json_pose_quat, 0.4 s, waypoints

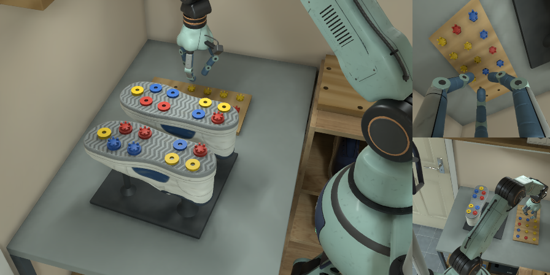R 482 -284 127, -1 0 -100, 88 48 -1, 30, tips 0 -23 147, 20 11 147, -20 11 147. Base. Camera 144 714 895, 21 -69 -70, -95 -30 1
{"arm": {"position": [0.482, -0.284, 0.127], "rotation": [0.005, -0.512, -0.859, 0.000], "gripper": 0.030, "thumb": [0.000, -0.023, 0.147], "index": [0.020, 0.011, 0.147], "middle": [-0.020, 0.011, 0.147]}, "base": [0.000, 0.000, 0.000]}

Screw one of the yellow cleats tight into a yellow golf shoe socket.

{"arm": {"position": [0.511, -0.336, 0.056], "rotation": [0.001, -0.290, -0.957, 0.003], "gripper": 0.031, "thumb": [0.000, -0.024, 0.147], "index": [0.020, 0.011, 0.146]}, "base": [-0.001, 0.000, 0.000]}
